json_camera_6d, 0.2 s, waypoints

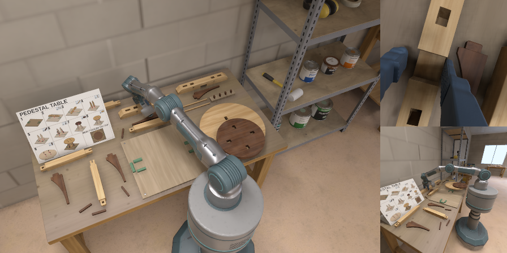R -250 -115 1959, 29 46 84, 43 72 -54, 58. Base. Camera 2247, 2 -62 -79
{"arm": {"position": [-0.250, -0.115, 1.959], "rotation": [0.853, -0.522, -0.011, 0.434, 0.721, -0.541], "gripper": 0.058}, "base": [0.000, 0.000, 0.000]}

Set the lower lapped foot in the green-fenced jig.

{"arm": {"position": [-0.250, -0.112, 1.963], "rotation": [0.853, -0.522, -0.011, 0.435, 0.721, -0.539], "gripper": 0.058}, "base": [0.000, 0.000, 0.000]}
